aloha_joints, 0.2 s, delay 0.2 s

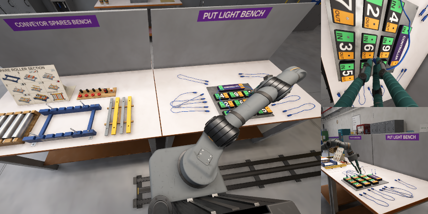R joints 48 17 66 40 -2 71 -51, 483 -618 125, 35 -13 -93, 63 77 13, 16. Torso joints 772. Base. Head -8 55. Camera 11 157 787, 57 -8 -82, -14 -99 0
[0.836, 0.300, 1.147, 0.691, -0.033, 1.234, -0.891, 0.13, 0.772, 0.000, 0.000, 0.000, -0.140, 0.960]

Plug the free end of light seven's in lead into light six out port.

[0.931, 0.223, 1.291, 0.533, 0.056, 1.253, -0.857, 0.05, 0.772, 0.000, 0.000, 0.000, -0.142, 0.960]
